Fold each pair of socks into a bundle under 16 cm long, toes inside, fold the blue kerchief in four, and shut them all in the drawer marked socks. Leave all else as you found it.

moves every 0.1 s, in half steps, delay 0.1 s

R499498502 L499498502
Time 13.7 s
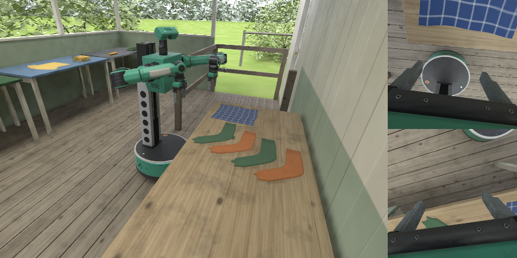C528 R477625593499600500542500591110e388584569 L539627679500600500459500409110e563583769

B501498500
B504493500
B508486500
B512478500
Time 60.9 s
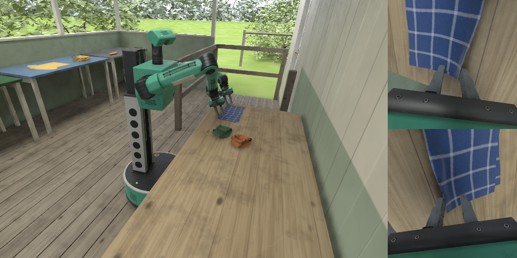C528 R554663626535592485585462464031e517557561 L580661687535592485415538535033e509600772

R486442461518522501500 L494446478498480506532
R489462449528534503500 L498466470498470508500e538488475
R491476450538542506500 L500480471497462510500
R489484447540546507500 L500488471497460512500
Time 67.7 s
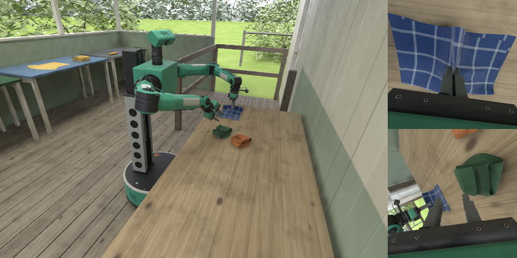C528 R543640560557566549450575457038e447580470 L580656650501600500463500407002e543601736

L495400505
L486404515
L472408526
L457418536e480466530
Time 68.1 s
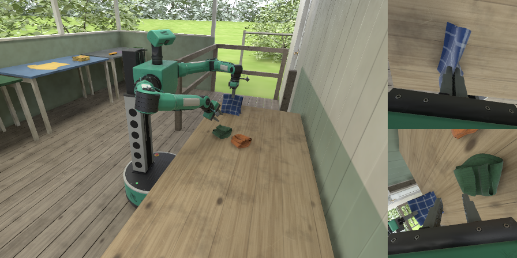C528 R543641560557566549450575457038e448580470 L578634653500600500463500407002e542592737

L446428546e470466542
L443438551e467480545
L445448549e468488541
L453458543e472490534
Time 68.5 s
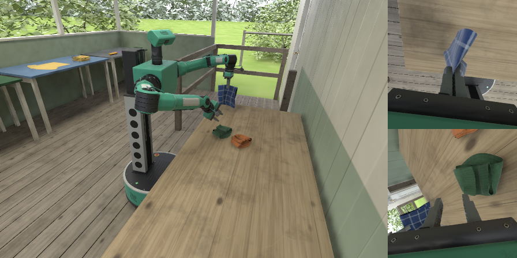C528 R543640560557566549450575457038e448580470 L567619662501600499463500407002e536586746

L462468533e476488527
L476482518e488496513
hold
hold
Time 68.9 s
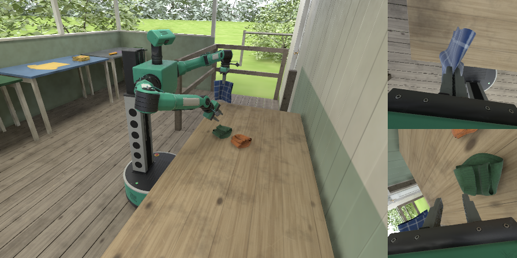C528 R543640560557566549450575457038e448580470 L560614668501600499463500407002e530584753

hold
hold
hold
hold
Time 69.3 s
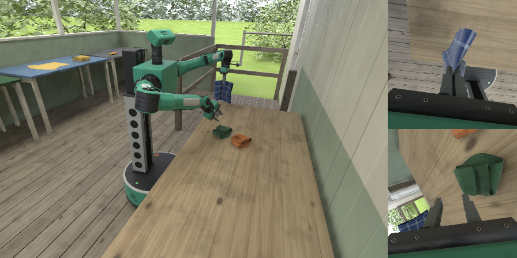C528 R543641560557566549450575457038e448580470 L560614668500600500463500407002e530584753

hold
B501497495
B501491487
B502485477
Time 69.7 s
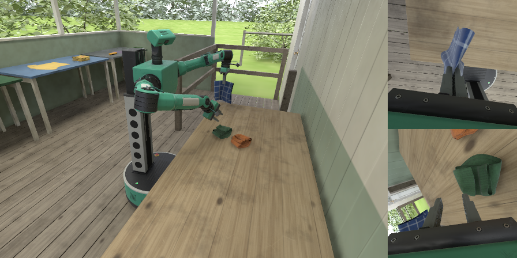C528 R542640559558566548450575457038e447580469 L561614666500600499462499408002e531584752

B503478468
B504472459
B505467451
B505463444
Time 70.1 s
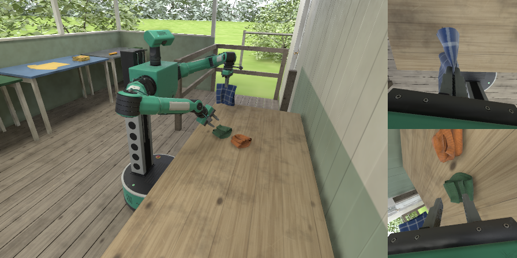C528 R532641535562566541445575463038e430580459 L562614640500600499452500412002e541584732

B505458438
B506454432
B506451428
B506450425
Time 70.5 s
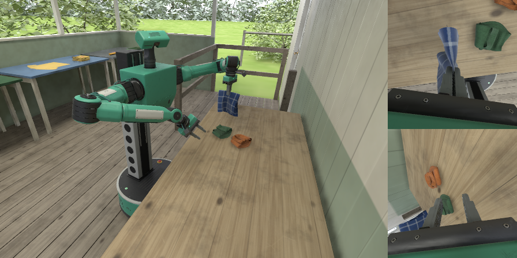C528 R509640497569566528439575474038e395580442 L558614594500600499436500424002e555584690

B506448422
B506447420
B505446419
B505447422
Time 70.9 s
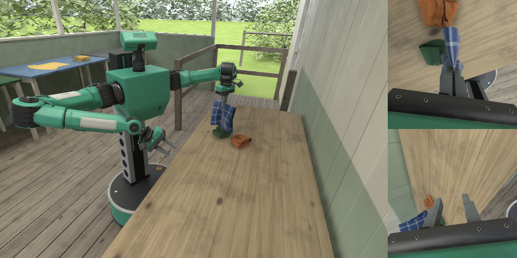C528 R470641457574566511435575490038e347580432 L541614539500600500419500441002e561584634

B506448424
B506452428
B505455432
B505458437
